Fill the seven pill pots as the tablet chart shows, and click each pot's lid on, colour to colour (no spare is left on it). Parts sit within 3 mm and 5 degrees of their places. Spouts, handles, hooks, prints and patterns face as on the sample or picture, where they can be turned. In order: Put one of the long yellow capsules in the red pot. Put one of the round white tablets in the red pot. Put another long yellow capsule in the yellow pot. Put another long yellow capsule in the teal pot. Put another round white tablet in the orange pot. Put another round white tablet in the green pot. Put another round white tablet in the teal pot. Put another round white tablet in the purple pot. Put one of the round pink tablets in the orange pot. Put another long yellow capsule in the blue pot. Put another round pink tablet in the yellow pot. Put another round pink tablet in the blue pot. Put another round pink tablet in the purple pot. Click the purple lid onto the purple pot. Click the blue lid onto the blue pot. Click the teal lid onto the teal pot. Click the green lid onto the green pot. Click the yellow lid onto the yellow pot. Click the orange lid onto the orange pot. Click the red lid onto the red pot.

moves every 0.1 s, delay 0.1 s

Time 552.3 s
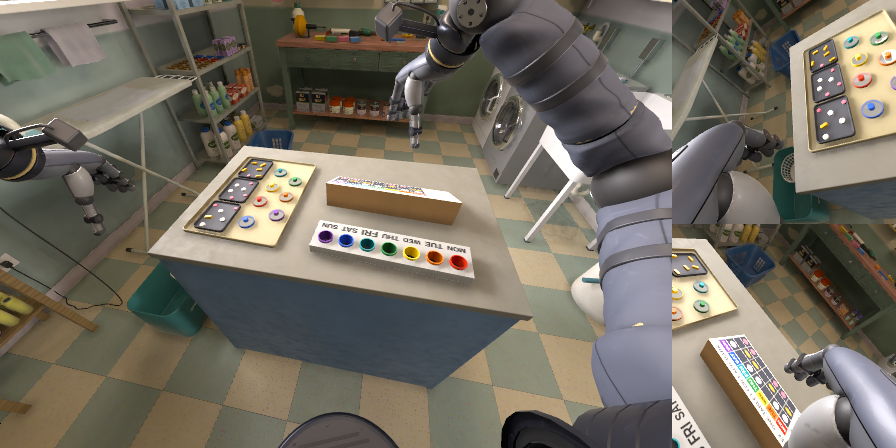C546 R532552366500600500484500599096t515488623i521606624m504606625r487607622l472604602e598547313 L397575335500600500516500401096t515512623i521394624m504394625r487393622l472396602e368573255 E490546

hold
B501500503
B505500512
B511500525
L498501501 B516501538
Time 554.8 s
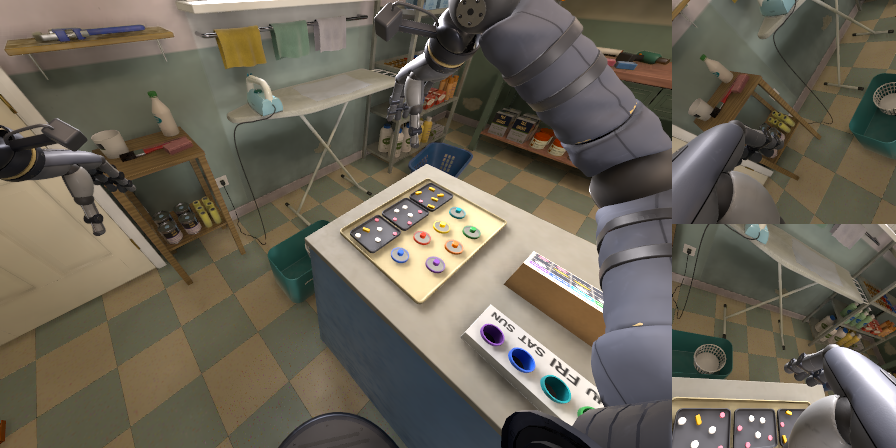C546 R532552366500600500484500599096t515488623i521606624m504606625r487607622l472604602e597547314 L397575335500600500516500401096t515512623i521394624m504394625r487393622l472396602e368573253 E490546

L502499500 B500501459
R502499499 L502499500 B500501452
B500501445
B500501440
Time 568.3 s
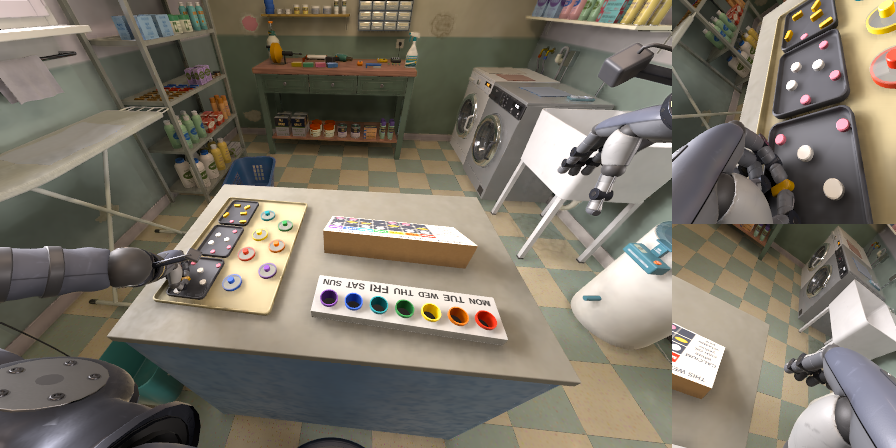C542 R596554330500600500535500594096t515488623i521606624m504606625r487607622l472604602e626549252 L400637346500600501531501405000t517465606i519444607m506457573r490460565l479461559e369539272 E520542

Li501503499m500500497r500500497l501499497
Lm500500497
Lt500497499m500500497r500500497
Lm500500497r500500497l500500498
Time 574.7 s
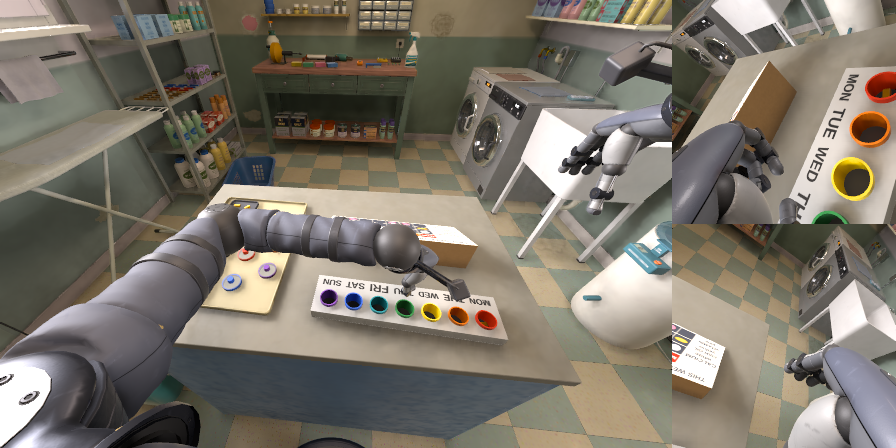C542 R596553330500600500535500594096t515488623i521606624m504606625r487607622l472604602e626549252 L541619330501600500429501430013t517473606i518433608m506456574r490459564l478460558e447578332 E520542

L448500521500491501500r500501501l500501501
L448500520500491501500r500501501e452493490
L448500520500490500500e452491487
L448500521500490500500e452491484
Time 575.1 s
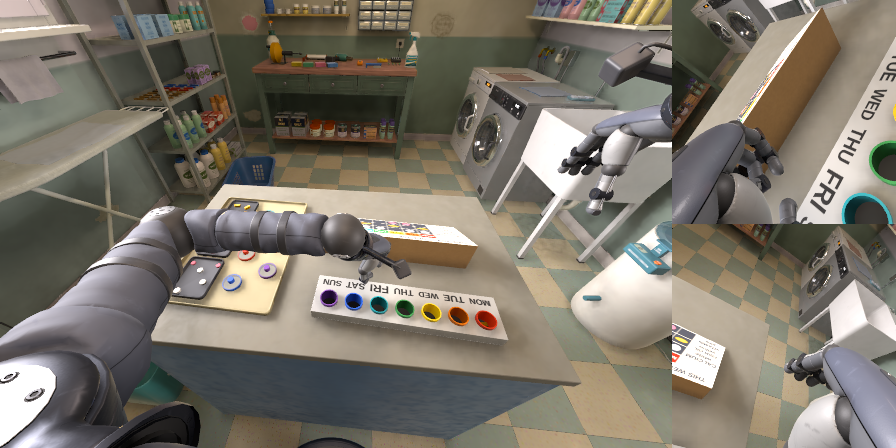C542 R596554330500600500535500594096t515488623i521606624m504606625r487607622l472604602e626549252 L516619341501600500441501419013t517473606i518433608m506456574r490460566l478461559e420576327 E520542

L448500521500490501500e456491482
L448500521500490501500e459489480
L449500520500490500500
L449500520500489500500
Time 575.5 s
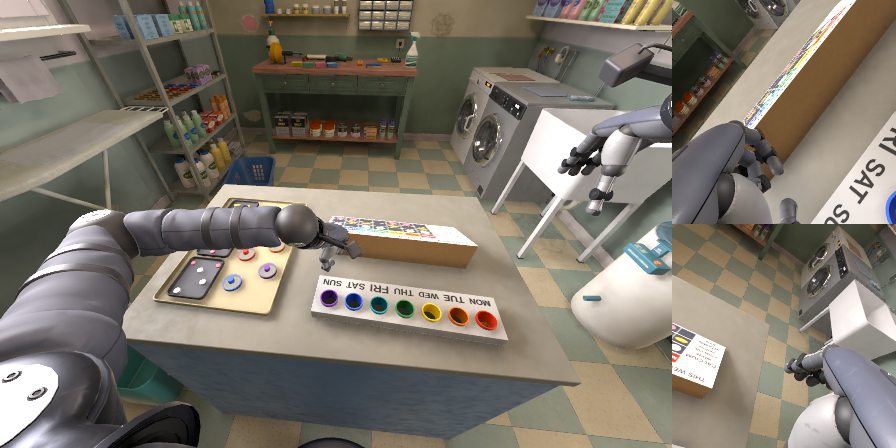C542 R596554330500600500535500594096t515488623i521606624m504606625r487607622l472604602e626549252 L496619349500600500452500412013t517473606i518433608m506456574r490460566l478461559e405573321 E520542

L448500521500489500500
L448500521500490500500
L448500521500490500500
L448500521500490501500
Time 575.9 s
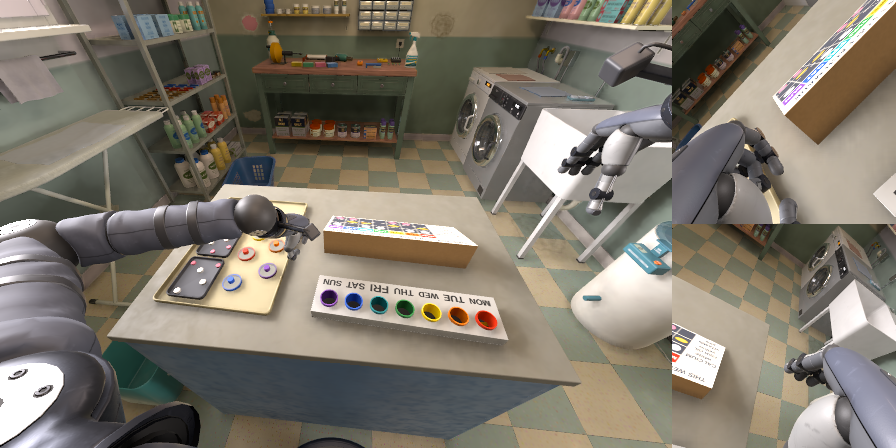C542 R596553330500600500535500594096t515488623i521606624m504606625r487607622l472604602e626549252 L474619358501600500466500406013t517473606i518433608m506456574r490460566l478461559e390568310 E520542

L448500521500490501500
L448500521500490500500
L448500520500491500500
L448500520500491500500
